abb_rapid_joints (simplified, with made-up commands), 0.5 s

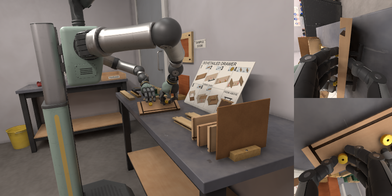R joints 94 57 -110 116 -44 11 -1, 475 -123 862, 4 57 -82, -88 40 24, 17, tips 0 -18 145, 23 12 146, 0 17 147, -23 12 146. L joints 66 43 -92 113 -32 14 52, 396 -63 856, -18 -85 -50, 10 49 -87, 12, tips 0 16 144, 23 -14 146, 0 -14 146, -23 -14 146. Torso joints 678. Base. Camera -29 -1110 1141, 35 91 -22, 92 -38 -7
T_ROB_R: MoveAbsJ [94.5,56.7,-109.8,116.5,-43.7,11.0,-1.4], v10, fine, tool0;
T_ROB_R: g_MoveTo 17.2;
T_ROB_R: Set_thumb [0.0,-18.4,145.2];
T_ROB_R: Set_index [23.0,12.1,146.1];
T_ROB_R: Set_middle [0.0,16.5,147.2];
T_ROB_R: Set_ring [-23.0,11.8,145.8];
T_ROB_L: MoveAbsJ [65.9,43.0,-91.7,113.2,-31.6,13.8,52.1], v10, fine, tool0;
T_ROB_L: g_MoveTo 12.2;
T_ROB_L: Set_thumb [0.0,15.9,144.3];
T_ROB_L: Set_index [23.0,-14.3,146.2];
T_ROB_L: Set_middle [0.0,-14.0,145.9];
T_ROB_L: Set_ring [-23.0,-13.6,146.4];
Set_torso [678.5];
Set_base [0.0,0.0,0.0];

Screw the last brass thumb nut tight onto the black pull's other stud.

T_ROB_R: MoveAbsJ [88.1,60.4,-103.4,117.9,-43.0,8.9,63.4], v60, fine, tool0;
T_ROB_R: g_MoveTo 2.7;
T_ROB_R: Set_thumb [0.0,-16.0,144.4];
T_ROB_R: Set_index [23.0,12.7,145.7];
T_ROB_R: Set_middle [0.0,11.0,145.2];
T_ROB_R: Set_ring [-23.0,12.6,145.8];
T_ROB_L: MoveAbsJ [66.1,43.0,-91.6,113.3,-31.8,13.9,52.4], v10, fine, tool0;
T_ROB_L: g_MoveTo 0.0;
T_ROB_L: Set_thumb [0.0,-6.3,133.2];
T_ROB_L: Set_index [23.0,-1.4,141.3];
T_ROB_L: Set_middle [0.0,-2.7,141.8];
T_ROB_L: Set_ring [-23.0,-1.0,141.5];
Set_torso [676.3];
Set_base [0.0,-0.1,0.0];
